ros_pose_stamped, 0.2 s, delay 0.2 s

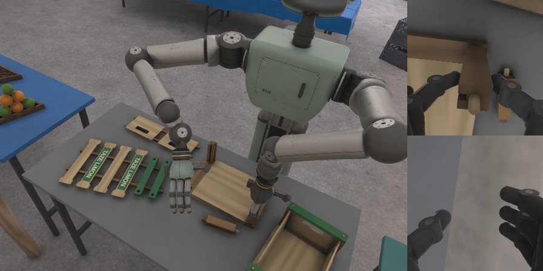R 578 -128 1010, 61 44 -66, 65 20 73, 53, tips 0 -36 144, 23 35 146, 0 35 146, -23 35 146. L 395 68 912, 0 0 -100, 100 3 0, 29, tips 0 24 144, 23 -82 144, 0 -23 146, -23 -79 145. Base. Camera 1027 141 1827, -65 -32 -69, -49 87 6
right_pose: {position: {x: 0.5782, y: -0.1283, z: 1.0100}, orientation: {x: 0.502, y: 0.760, z: 0.387, w: 0.144}}
right_gripper: {position: 0.0532}
right_thumb: {thumb_x: 0.0000, thumb_y: -0.0362, thumb_z: 0.1443}
right_index: {index_x: 0.0230, index_y: 0.0349, index_z: 0.1462}
right_middle: {middle_x: 0.0000, middle_y: 0.0347, middle_z: 0.1464}
right_ring: {ring_x: -0.0230, ring_y: 0.0348, ring_z: 0.1463}
left_pose: {position: {x: 0.3952, y: 0.0678, z: 0.9120}, orientation: {x: -0.698, y: -0.716, z: 0.002, w: 0.001}}
left_gripper: {position: 0.0288}
left_thumb: {thumb_x: 0.0000, thumb_y: 0.0240, thumb_z: 0.1435}
left_index: {index_x: 0.0230, index_y: -0.0819, index_z: 0.1438}
left_middle: {middle_x: 0.0000, middle_y: -0.0225, middle_z: 0.1461}
left_ring: {ring_x: -0.0230, ring_y: -0.0794, ring_z: 0.1449}
base: {forward: 0.0000, left: 0.0000, turn_left: 0.000}

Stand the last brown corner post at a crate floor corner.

right_pose: {position: {x: 0.5782, y: -0.1283, z: 1.0099}, orientation: {x: 0.502, y: 0.760, z: 0.386, w: 0.145}}
right_gripper: {position: 0.0534}
right_thumb: {thumb_x: 0.0000, thumb_y: -0.0366, thumb_z: 0.1441}
right_index: {index_x: 0.0230, index_y: 0.0352, index_z: 0.1462}
right_middle: {middle_x: 0.0000, middle_y: 0.0352, middle_z: 0.1464}
right_ring: {ring_x: -0.0230, ring_y: 0.0351, ring_z: 0.1463}
left_pose: {position: {x: 0.3953, y: 0.0676, z: 0.9120}, orientation: {x: -0.698, y: -0.716, z: 0.002, w: 0.001}}
left_gripper: {position: 0.0545}
left_thumb: {thumb_x: 0.0000, thumb_y: 0.0368, thumb_z: 0.1445}
left_index: {index_x: 0.0230, index_y: -0.0972, index_z: 0.1338}
left_middle: {middle_x: 0.0000, middle_y: -0.0348, middle_z: 0.1461}
left_ring: {ring_x: -0.0230, ring_y: -0.0994, ring_z: 0.1320}
base: {forward: -0.0001, left: -0.0001, turn_left: 0.000}
